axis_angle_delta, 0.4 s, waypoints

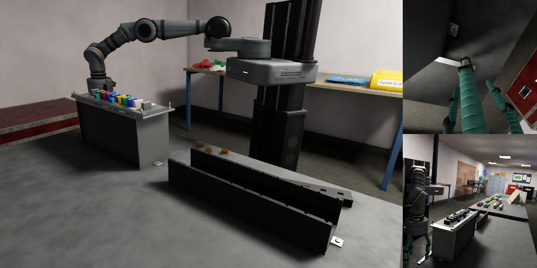R 669 -245 28, -1 0 -100, 100 5 -1, 90. Base. Camera 679 959 408, -35 -86 -36, -93 37 2

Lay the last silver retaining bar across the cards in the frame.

position: -2.8 -1.5 -1.5; rotation: -0.66 -0.58 -0.47 0.2
base: 0.0 0.0 0.0
